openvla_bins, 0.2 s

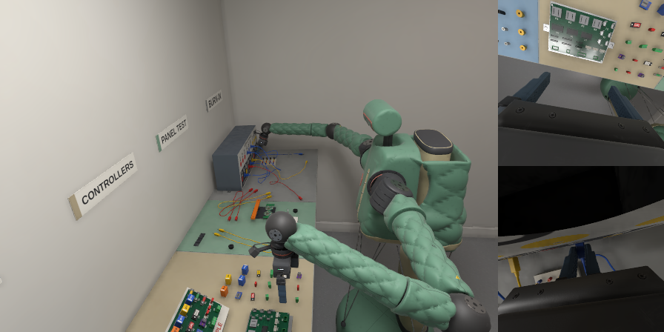R 68 -113 2509, -33 82 47, 21 -42 88, 15. L 110 361 977, 10 91 40, 20 -41 89, 110. Base. Camera 987, -10 -91 -40

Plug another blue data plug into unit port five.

129 128 127 127 129 127 57 128 128 128 128 128 128 255 128 128 128
